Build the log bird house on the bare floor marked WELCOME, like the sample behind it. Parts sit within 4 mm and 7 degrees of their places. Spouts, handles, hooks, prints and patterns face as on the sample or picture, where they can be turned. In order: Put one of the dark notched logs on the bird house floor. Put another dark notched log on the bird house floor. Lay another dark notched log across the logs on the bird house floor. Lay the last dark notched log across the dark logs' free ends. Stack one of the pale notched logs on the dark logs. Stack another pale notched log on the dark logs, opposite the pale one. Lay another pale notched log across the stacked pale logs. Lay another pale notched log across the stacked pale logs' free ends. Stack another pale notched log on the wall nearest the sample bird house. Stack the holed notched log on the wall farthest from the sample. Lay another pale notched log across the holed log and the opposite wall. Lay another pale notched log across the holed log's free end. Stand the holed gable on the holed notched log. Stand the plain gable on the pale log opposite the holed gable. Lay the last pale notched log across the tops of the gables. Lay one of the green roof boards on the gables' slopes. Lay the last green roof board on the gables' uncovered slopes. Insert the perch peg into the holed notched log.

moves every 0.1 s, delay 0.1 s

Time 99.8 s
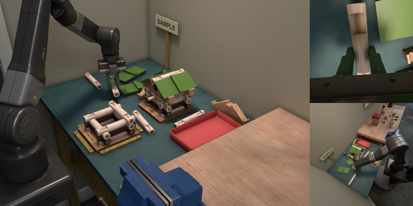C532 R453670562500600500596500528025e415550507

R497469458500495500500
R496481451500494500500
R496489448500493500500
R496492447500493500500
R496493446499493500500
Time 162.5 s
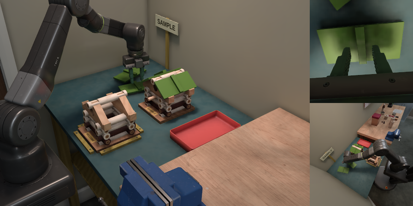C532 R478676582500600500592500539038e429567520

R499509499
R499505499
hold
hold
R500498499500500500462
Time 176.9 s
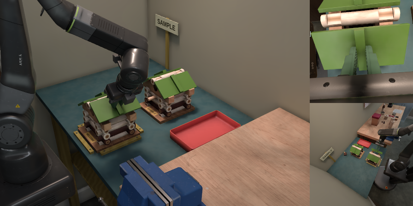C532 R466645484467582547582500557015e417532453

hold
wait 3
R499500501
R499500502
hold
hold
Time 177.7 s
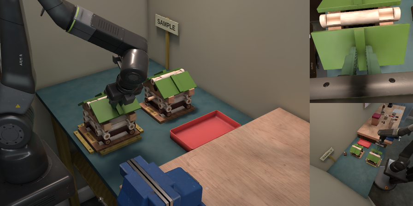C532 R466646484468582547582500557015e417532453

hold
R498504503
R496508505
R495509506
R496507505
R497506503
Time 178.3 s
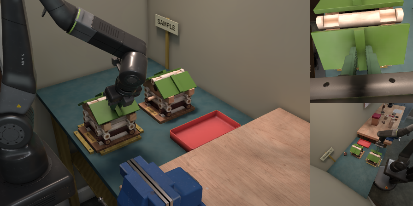C532 R464649486467582547582500557015e419533454

R498505501500500500521
R499503501
hold
R499500500
hold
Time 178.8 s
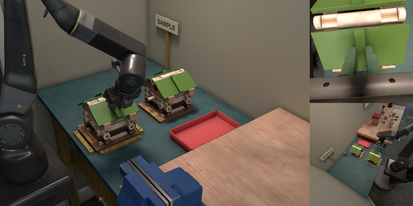C532 R464651487467582547582500557021e420533455

hold
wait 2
R502492497
R504483494
R507473492499499500500
R512468493497498500500
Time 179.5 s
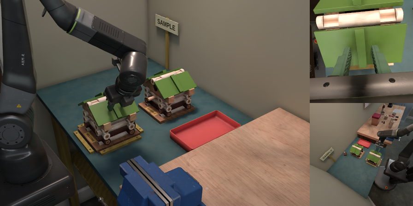C532 R465647486467582547582500557036e418532454

R516474504492495499500
R519484516487492498500
R520493525485490497500
R520498528485490496500
R519500530485491495500
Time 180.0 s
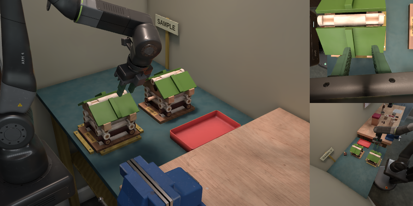C532 R474636490465589528575509565036e418533457

R519500531485491494500
R520500532485491493500
R520500533485492492500
R520500534486492491500
R520499535487492490500
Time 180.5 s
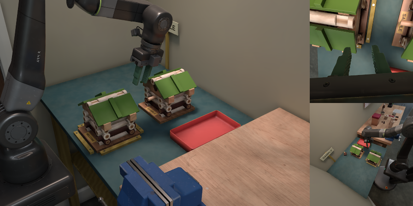C532 R486636507473596494565522572036e427538473

R520499537488492488500
R519498538488492487500
R518498540489493487500
R518498541490493486500
R517498542491493485500
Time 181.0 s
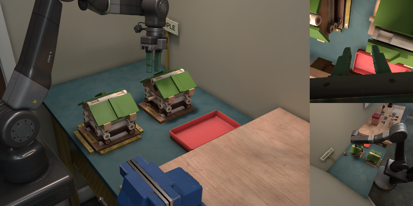C532 R498635528497595468560527575036e432547492

R516497543491493485500
R514497543492493484500
R513498544494493483500
R512497545495493483500
R511497546496493483500
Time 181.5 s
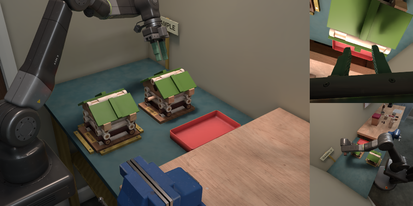C532 R507634552528584454557524579036e433560512

R508497546497493483500
R506496546498493482500
R505496546499492482500
R504497545499492483500
R504503543500492483500
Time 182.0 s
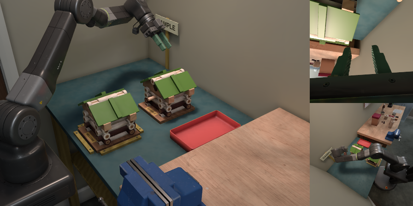C532 R512633578559567455552511585036e430576528

R505512539501493484500
R507525525501495489500
R510536510500497494500
R511541500
R510542495
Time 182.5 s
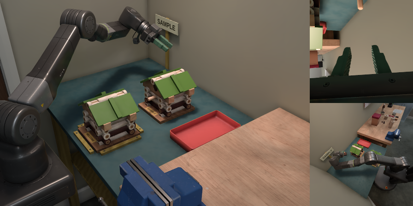C532 R516643596577550461544501590036e430594539

R509540493
R508537494
R506528496
R504518497
R502508498501500500500
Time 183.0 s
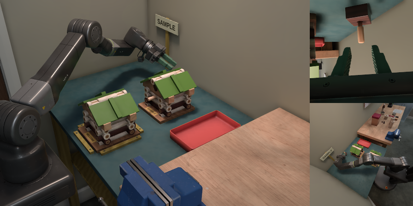C532 R521664594578550462544501590036e434603541

hold
hold
hold
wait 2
R500498497
hold
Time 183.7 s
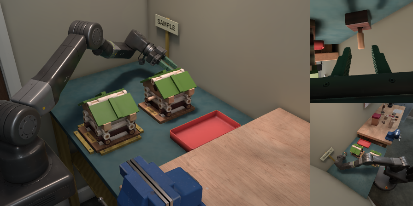C532 R521666593578550462544500590036e434604541

hold
hold
R505503496
R511507493
R516509491
R516509492
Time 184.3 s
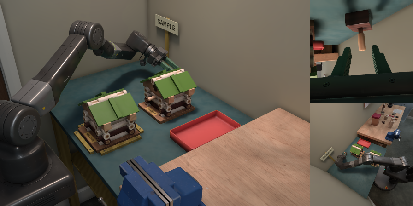C532 R524668592578550462544500590036e436604541

R513507493
R510505494
R506502496
hold
hold
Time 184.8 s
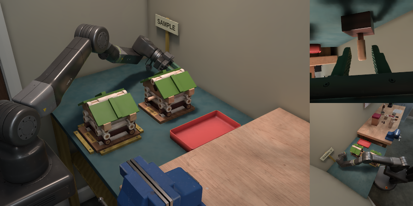C532 R530672589578550462544500590036e440607540

R499499499500500500464
hold
hold
hold
hold
hold
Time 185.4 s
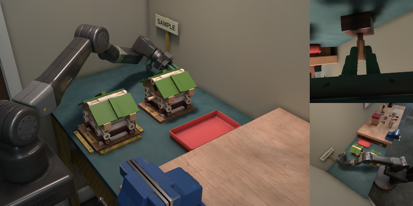C532 R530672589578550462544500590012e440607540

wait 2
R500491499
R500482499
R500470498
R500461498
R499453498
R499449499
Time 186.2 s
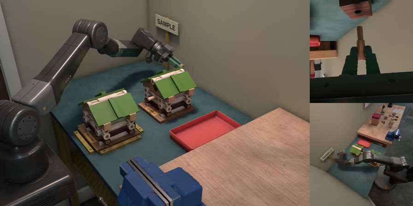C532 R530660589578550462544500590012e439601538

R500447499
R500447498
R500446498
R500447498500500499500
R499453498
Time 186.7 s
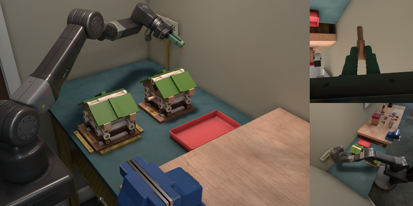C532 R530631589577550462544500590012e437591534

R499460499
R500470499
R501480498
R500490498
hold
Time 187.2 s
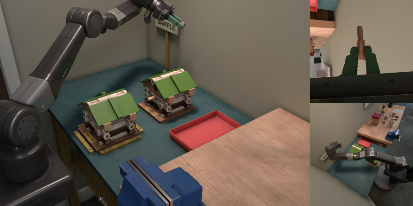C532 R530612589578550462544500590012e437590534

R500499498
hold
R500499498
hold
B496501500
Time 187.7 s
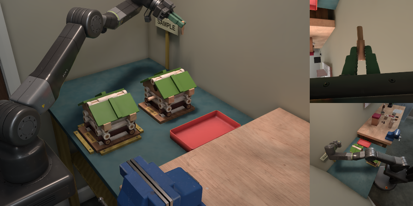C532 R530612589578550462544500590012e437590534

B484501500
B468502500
B455502500
B449503500
B452503500
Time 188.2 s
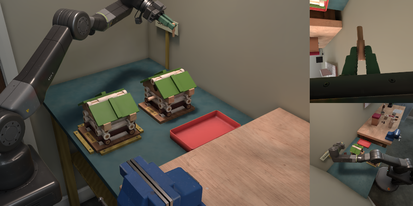C532 R517611580578550462544500590012e426589527

B461503500
B476501501
B491500500
hold
hold
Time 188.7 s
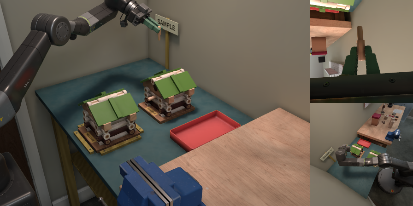C532 R505611572578550462544500590012e412590517

hold
hold
hold
hold
R495501493503502498500
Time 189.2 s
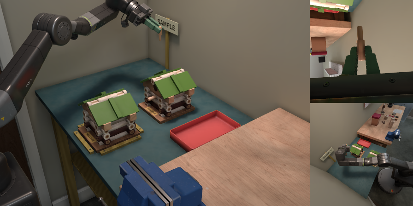C532 R506612572578550462544500590012e412590517

R489503488507504495500
R483503482511506493500
R479506479513507492500
R478506477514507491500
R478507476514507492500
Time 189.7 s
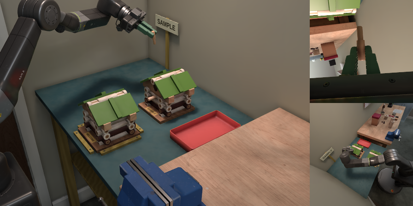C532 R497614565581546463551479584012e406574510

R477507476514507492500
R477507475515507492500
R476507474515507492500
R476507473515506493500
R475507472516506493500
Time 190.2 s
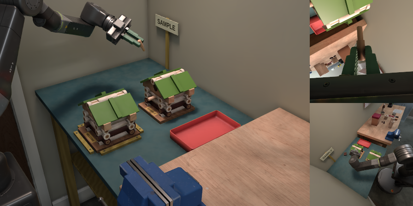C532 R484618552584542465554449567012e398559499

R475507470516506494500
R475508469516506494500
R474508469517506495500
R474507468517506495500
R474507466517506496500
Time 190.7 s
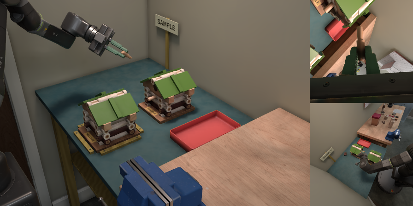C532 R470623536585542469552425542012e390548488

R473508465517506496500
R473509464517506497500
R472508463516506498500
R472508462516507498500
R472509461517508498500
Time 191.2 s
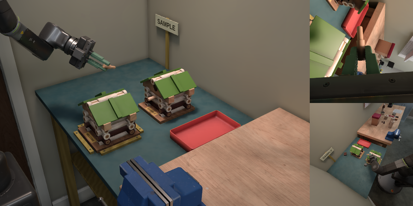C532 R454628518586544473548413511012e382539474

R472509460517508499500
R472508458516508499500
R473509457516509500500
R473509457516509500500
R473509457515510500500
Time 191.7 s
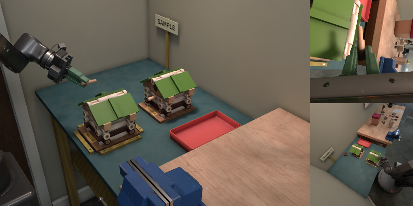C532 R438633496583549475544414476012e374533458

R474513457514510500500
R477518460513510501500
R486527472511509501500
R495536485508506501500
R504541497
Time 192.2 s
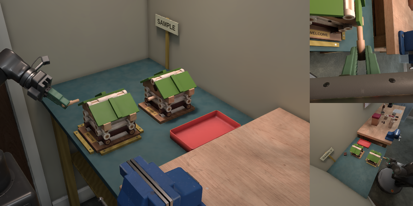C532 R427644476580555474537422449012e370531449

R509541505501501501500
R510538508
R509534507
R507526504
R505517503
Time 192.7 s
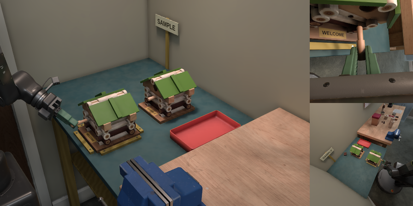C532 R431664479579556474537423447012e378541479

R502508501
hold
hold
hold
hold
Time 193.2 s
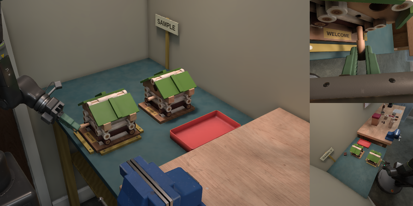C532 R432667479579556474537424447012e381545485

hold
R501500500
hold
R501500500
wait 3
R504500503
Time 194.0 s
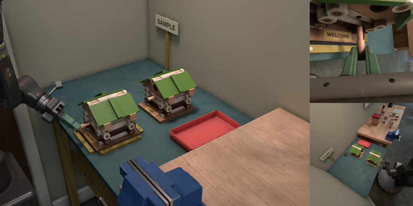C532 R432668480579556474537424447012e381545485

R508501506
R508501505
R506500504
R506499504
R505499503
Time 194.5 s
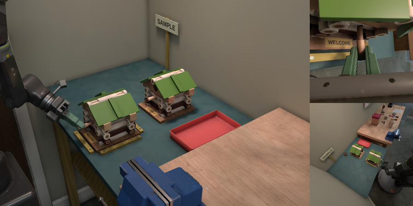C532 R436668482579556474537424447012e384546485

R503500502
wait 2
R500500499
hold
R503500501
R505500503
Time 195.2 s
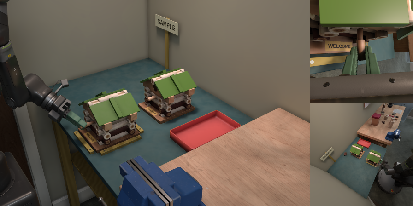C532 R437668483579556474537424447012e385546485

R506500504
R507500504
R507500504
R506500504
hold
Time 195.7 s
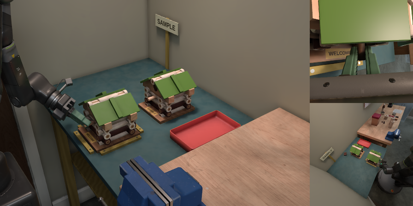C532 R440668486579556474537424447012e387546485

hold
hold
R499500498
R497500497
hold
hold
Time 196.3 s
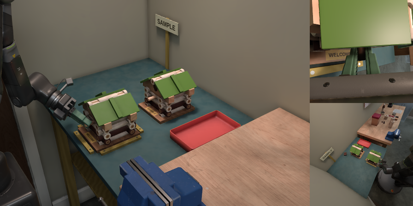C532 R440668486579556474537424447012e387546485

hold
R500500499500500500518
hold
hold
hold
R497498500
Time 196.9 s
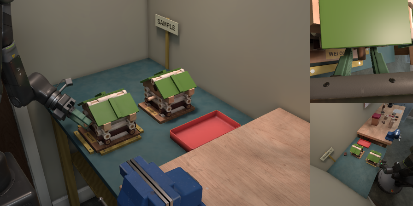C532 R440668485579556474537423447030e387546485

R491494502
R484488504500500500540
R478484506500500500540
R474482507500500500528
R472480507
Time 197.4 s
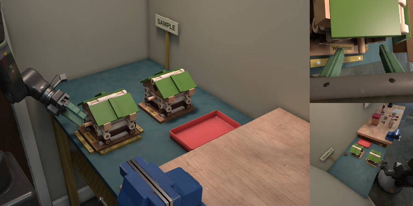C532 R434663487579556474537424447071e379543482

R475482506
R482487504
R490493503
hold
hold
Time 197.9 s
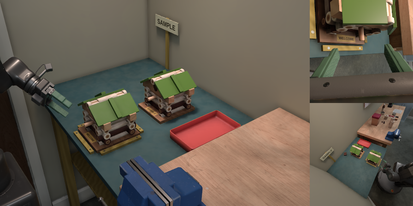C532 R422655491579556475537424447080e368538474

hold
hold
hold
hold
hold
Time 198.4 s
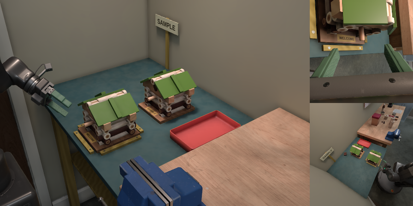C532 R422655491579556474537423447080e368538474

hold
hold
hold
hold
hold
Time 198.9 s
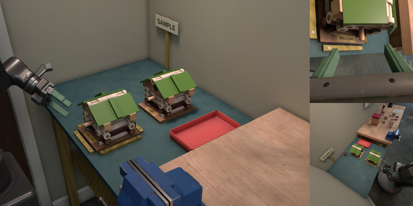C532 R422655491579556474537423447080e368538474

done
